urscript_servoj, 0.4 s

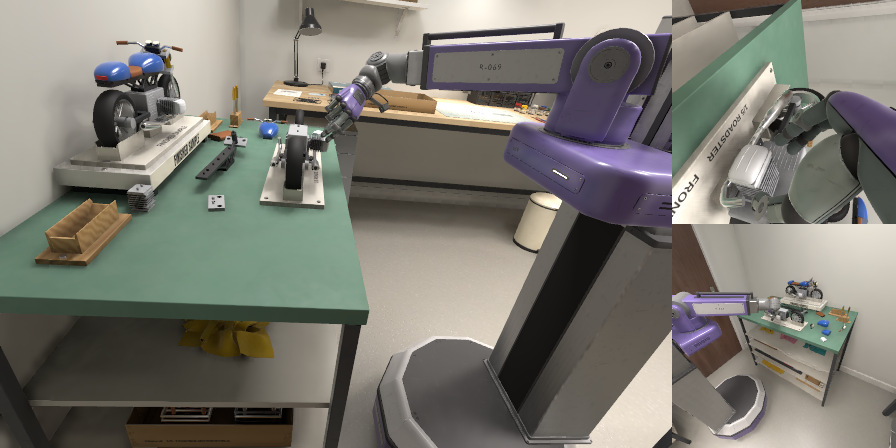R joints 45 82 27 54 -84 -155, 539 -250 972, 69 -4 -73, 5 100 -1, 49, tips 17 14 122, 23 78 123, 6 78 122, -9 32 78, -18 32 70. Torso joints 703. Base. Camera 603 656 1201, -11 -87 -48, -99 7 11
servoj([0.7798, 1.4258, 0.027, 0.9497, -1.4740, -2.6966])
rq_move(120)
set_thumb([0.017, 0.014, 0.122])
set_index([0.023, 0.078, 0.123])
set_middle([0.006, 0.078, 0.122])
set_ring([-0.009, 0.032, 0.078])
set_little([-0.018, 0.032, 0.070])
set_torso([0.703])
set_base([0.000, 0.000, 0.0000])

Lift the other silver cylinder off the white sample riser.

servoj([0.6143, 1.5594, 0.032, 0.8006, -1.4112, -2.1935])
rq_move(128)
set_thumb([0.015, 0.016, 0.122])
set_ring([-0.009, 0.032, 0.077])
set_base([0.000, 0.000, 0.0001])
